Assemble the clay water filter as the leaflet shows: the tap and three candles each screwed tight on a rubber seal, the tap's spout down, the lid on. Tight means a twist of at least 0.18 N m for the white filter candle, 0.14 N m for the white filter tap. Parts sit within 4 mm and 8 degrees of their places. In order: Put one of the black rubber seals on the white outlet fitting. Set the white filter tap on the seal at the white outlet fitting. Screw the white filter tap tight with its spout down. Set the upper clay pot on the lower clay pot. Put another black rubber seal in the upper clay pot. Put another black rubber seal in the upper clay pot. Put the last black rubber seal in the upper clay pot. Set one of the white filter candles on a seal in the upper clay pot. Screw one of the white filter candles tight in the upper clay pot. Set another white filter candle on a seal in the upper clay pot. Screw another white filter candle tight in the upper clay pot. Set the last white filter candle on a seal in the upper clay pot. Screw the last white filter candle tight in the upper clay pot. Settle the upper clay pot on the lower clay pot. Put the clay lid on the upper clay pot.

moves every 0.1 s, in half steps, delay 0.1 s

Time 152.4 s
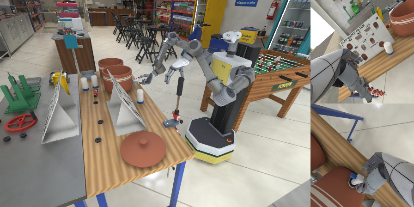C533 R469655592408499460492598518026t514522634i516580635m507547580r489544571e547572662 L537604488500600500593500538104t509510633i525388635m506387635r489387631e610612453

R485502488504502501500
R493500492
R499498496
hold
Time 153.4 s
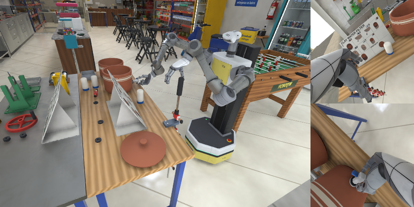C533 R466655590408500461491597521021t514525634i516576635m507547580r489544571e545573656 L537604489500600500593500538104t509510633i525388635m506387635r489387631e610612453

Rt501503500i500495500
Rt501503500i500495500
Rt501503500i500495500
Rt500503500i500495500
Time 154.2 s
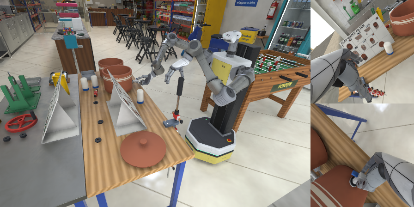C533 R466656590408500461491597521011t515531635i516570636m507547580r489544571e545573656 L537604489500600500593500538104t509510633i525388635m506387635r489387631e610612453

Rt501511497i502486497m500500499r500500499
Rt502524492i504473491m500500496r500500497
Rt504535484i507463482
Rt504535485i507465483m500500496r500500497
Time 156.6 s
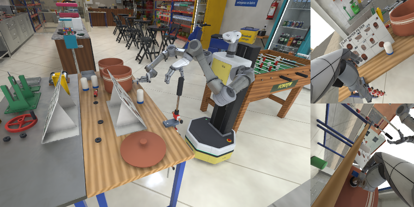C533 R466655590408501461538479410008t516533634i517567635m507548568r489546560e552606683 L537604489500600500593500538104t509510633i525388635m506387635r489387631e610612453

R502500499403500461500t504536484
R504500499403502463500t504536484
R504500499403502463500t504536484
R504500499403502461500t504536484
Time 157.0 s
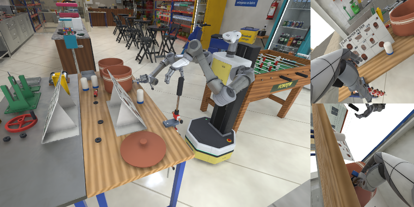C533 R465655590408501461521416449008t516533634i517567635m507548568r489546560e552626680 L537604489500600500593500538104t509510633i525388635m506387635r489387631e610612453

R504500499403502461500t504536484e510590458
R504500499403502461500t504536484
R504498499403502461500t504536484
R504498499403502461500t504536484
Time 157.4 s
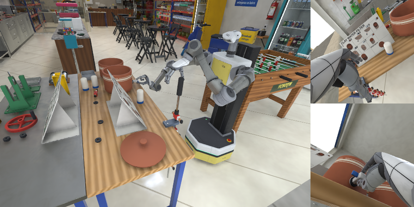C533 R465655590408501460491402518008t516533634i517567635m507548568r489546560e554645674 L537604489500600500593500538104t509510633i525388635m506387635r489387631e610612453

R504498499405502460500t504536484e518568455
R503498497410502463500t504536484e524572455
R503498497423502469500t504536484e538584452
R504498499437502474500t504536484e545584449
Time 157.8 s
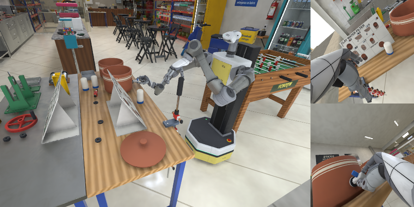C533 R465656590408501460467442574008t516534634i517567635m507548568r489546560e559660666 L537604489500600500593500538104t509510633i525388635m506387635r489387631e610612453

R504498501448502479500t504536484e539568450
R504500501453502481500t504536484e532552452
R504498499453502483500t504536484e525544452
R504498499453500483500t504536484
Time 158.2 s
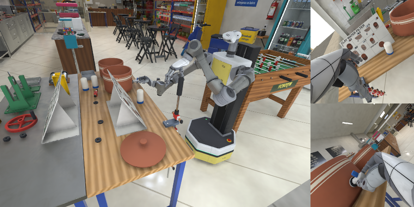C533 R465656590408501460461480590008t516533634i517567635m507548568r489546560e568675657 L537604488500600500593500538104t509510633i525388635m506387635r489387631e610612453

R504498499453500481500t504536484e527540445
R504498499457500482500t504536484e533542433
R504498499467502485500t503536484e530536436
R504498499477502489500t503536484e522524449
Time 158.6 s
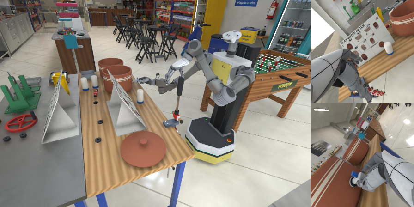C533 R465656590408500460460514591008t516533634i517567635m507548568r489546560e574683647 L537604488500600500593500538104t509510633i525388635m506387635r489387631e610612453

R504498501488500496500t503536484
Rt504536484
Rt504536484
Rt504536484
Rt502523492i503478491
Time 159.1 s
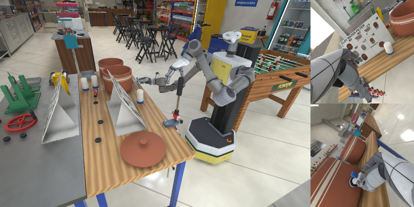C533 R465656590408500460461521590008t516533634i517567635m507548568r489546560e577686641 L537604488500600500593500538104t509510633i525388635m506387635r489387631e610612453

Rt500504499i500496499
Rt500499500i500501500
hold
Rt500500499
R502498499t500499500i500500499
Rt499497500i500503500
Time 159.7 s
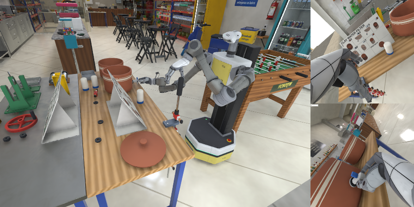C533 R466656590408500460461522590012t515531634i517569636m507548568r489546560e577686641 L537604488500600500593500538104t509510633i525388635m506387635r489387631e610612453

Rt499493500i500508500m500499505r500498504
Rt498492500i499512500m500499506r500497507
Ri499508500m500500506r500497507
Ri499503500m499500507r500499506
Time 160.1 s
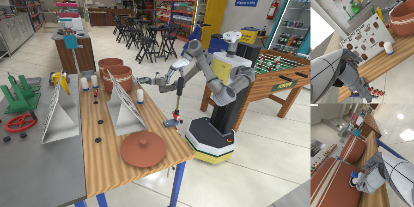C533 R466656590408500460461522589023t514524634i517579636m507547573r489544565e577686641 L537604488500600500593500538104t509510633i525388635m506387635r489387631e610612453

Rm499500506r500500505
hold
Rm500500502
hold
Rm500500501
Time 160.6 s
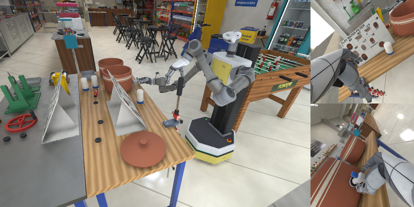C533 R466656590408500460461522589026t514522634i516580636m507547580r489543571e577686641 L537604488500600500593500538104t509510633i525388635m506387635r489387631e610612453

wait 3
Re505504485
R505498502
R515498505e516514486
R528498511e527522486
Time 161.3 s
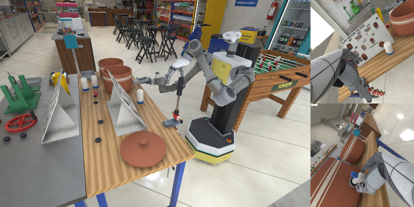C533 R466656590408500460461522589026t514522634i516580636m507547580r489543571e578687639 L537604488500600500593500538104t509510633i525388635m506387635r489387631e610612453

R540498515e539528486
R548498521e551530481
R553498523e559532476
R551498522e550526486
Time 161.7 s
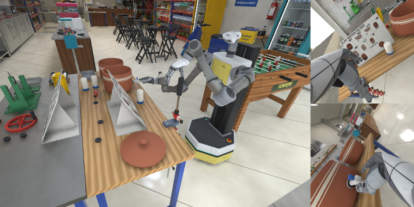C533 R474656593408501460461522589026t514522634i516580636m507547580r489543571e587693637 L537604488500600500593500538104t509510633i525388635m506387635r489387631e610612453

R540498517e532516499
R526498512e517508505
R515500505498502501500e507502502
R507498502e502500499
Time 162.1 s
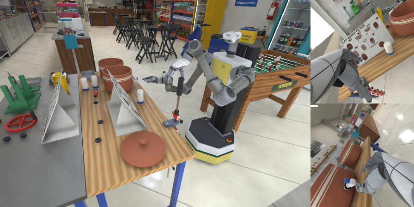C533 R482656597408500460461522589026t514522634i516580636m507547580r489543571e596698636 L537604488500600500593500538104t509510633i525388635m506387635r489387631e610612453

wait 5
R501498502
hold
hold
hold
R503494501 L503494501
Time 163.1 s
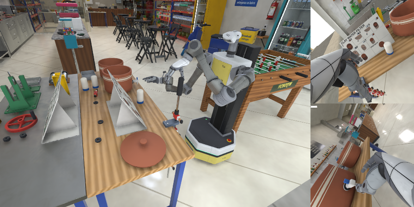C533 R483656597408500461462523590026t514522634i516580636m507547580r489543571e596698636 L537604488500600500593500538104t509510633i525388635m506387635r489387631e610612453

R503488501e498488501 L503488501e500488500
R503478501e498478501 L503478501e502480499
R503470501e500470500 L503470501e500472500
R503462501e499464498 L503462501e500466500
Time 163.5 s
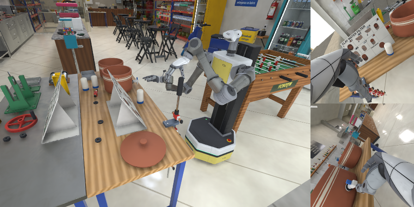C533 R483652597408500461462523590026t514522634i516580636m507547580r489543571e596695636 L537601488500600500593500538104t509510633i525388635m506387635r489387631e610609453

R500454500e497458497 L502454499e498458501
R500448500e494456496 L503448501e497454503
R503450501e495456498 L503450501e497454503
R503452501e497458497 L503452501e498456501
